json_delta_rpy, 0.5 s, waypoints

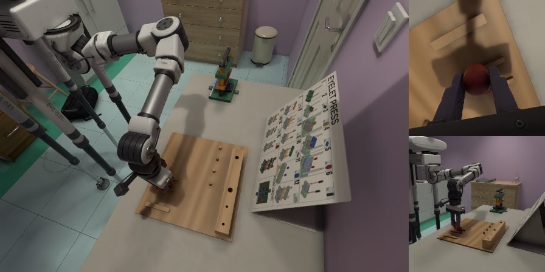R 631 -314 65, 0 0 -100, -96 27 0, 31. Base. Camera 852 -489 639, -19 56 -81, 97 26 -5

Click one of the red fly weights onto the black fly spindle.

{"arm": {"position": {"x": 32.6, "y": 180.4, "z": 69.2}, "rotation": {"roll": -0.1, "pitch": 0.2, "yaw": 3.8}, "grip": 0.18}}
